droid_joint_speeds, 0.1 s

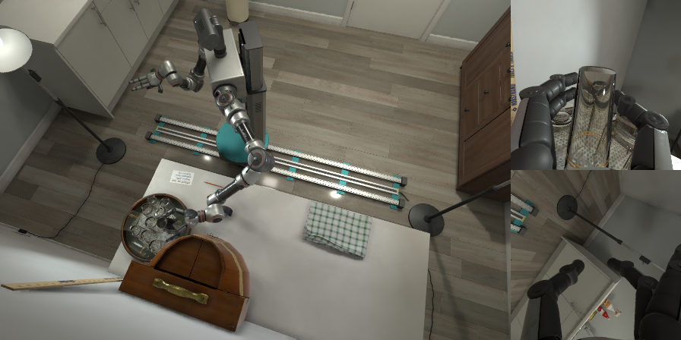R joints 26 -3 -45 130 -29 -114 6, 539 -119 902, 79 -12 -60, 59 41 69, 32, tips 0 -26 145, 23 103 129, 0 24 146, -23 101 131. L joints 76 109 -107 98 77 46 110, 471 781 983, 97 3 23, -1 -99 14, 45, tips 0 31 144, 23 -31 147, 0 -32 147, -23 -79 145. Torso joints 556. Base. Camera 98 1175 2272, -6 -40 -92, -97 22 -3

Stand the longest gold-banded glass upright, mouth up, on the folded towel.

[0.03, -0.01, 0.01, 0.00, 0.00, -0.03, -0.02, 0.74, 0.000, 0.000, 0.000, 0.000, 0.000, 0.000, 0.000, 0.000, 0.000, 0.000, 0.000, 0.000, -0.08, 0.09, 0.19, 0.34, 0.72, -0.16, -0.82, 0.76, 0.000, 0.000, 0.000, 0.000, 0.000, 0.000, 0.000, 0.000, 0.000, 0.000, 0.000, 0.000, -0.010, 0.000, 0.000, 0.00]
